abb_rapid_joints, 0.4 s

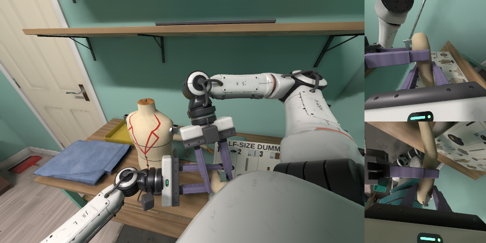R joints 133 77 -120 133 -44 101 97, 183 -262 281, -50 17 -85, -58 -80 18, 49. L joints 58 -6 -84 78 -39 50 -138, 203 -298 248, -65 -75 -7, -42 43 -80, 44. Torso joints 385. Base. Head -47 33. Camera 131 -65 594, 57 -61 -55, -73 -68 0
T_ROB_R: MoveAbsJ [132.8,76.8,-119.6,133.2,-43.9,101.0,96.9], vmax, fine, tool0;
T_ROB_R: g_MoveTo 48.7;
T_ROB_L: MoveAbsJ [58.2,-5.6,-84.2,78.1,-39.1,49.6,-137.9], vmax, fine, tool0;
T_ROB_L: g_MoveTo 44.1;
Set_torso [384.8];
Set_base [0.0,0.0,0.0];
Set_head [-46.9,33.3];

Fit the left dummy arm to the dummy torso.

T_ROB_R: MoveAbsJ [132.8,76.7,-119.6,133.3,-44.0,101.0,97.1], vmax, fine, tool0;
T_ROB_R: g_MoveTo 74.7;
T_ROB_L: MoveAbsJ [58.1,-5.5,-84.1,78.2,-39.1,49.7,-138.0], vmax, fine, tool0;
T_ROB_L: g_MoveTo 34.2;
